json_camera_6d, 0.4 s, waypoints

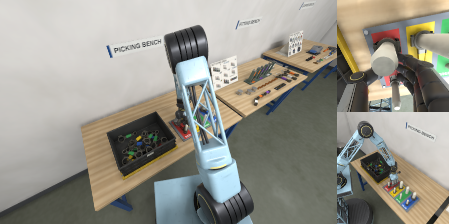R 114 98 1034, 5 68 73, 95 -26 18, 19, tips 0 -25 175, 30 13 178, 0 16 178, -30 22 178. Base. Camera 1669, 0 -68 -74
{"arm": {"position": [0.114, 0.098, 1.034], "rotation": [-0.315, -0.682, 0.660, 0.948, -0.259, 0.184], "gripper": 0.019, "thumb": [0.000, -0.025, 0.175], "index": [0.030, 0.013, 0.178], "middle": [0.000, 0.016, 0.178], "ring": [-0.030, 0.022, 0.178]}, "base": [0.000, 0.000, 0.000]}

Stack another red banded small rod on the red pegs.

{"arm": {"position": [0.113, 0.105, 1.041], "rotation": [-0.315, -0.686, 0.656, 0.948, -0.259, 0.185], "gripper": 0.021, "thumb": [0.000, -0.027, 0.175], "index": [0.030, 0.014, 0.178], "middle": [0.000, 0.017, 0.178], "ring": [-0.030, 0.023, 0.178]}, "base": [0.000, 0.000, 0.000]}
